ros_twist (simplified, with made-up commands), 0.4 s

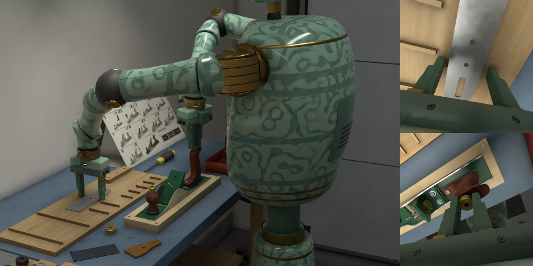R 346 -59 1033, 1 1 -100, -30 -95 -1, 18. L 576 172 906, 0 -1 -100, 100 2 0, 64. Base. Camera -453 1501 1616, 43 -85 -30, -89 -45 0

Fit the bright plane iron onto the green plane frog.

right_twist: {linear: {x: 0.002, y: -0.001, z: 0.001}, angular: {x: -0.01, y: -0.02, z: 1.51}}
right_gripper: {position: 0.033}
left_twist: {linear: {x: -0.001, y: -0.001, z: 0.001}, angular: {x: 0.00, y: -0.01, z: -0.01}}
left_gripper: {position: 0.059}
cmd_vel: {linear: {x: 0.000, y: 0.000}, angular: {z: 0.000}}
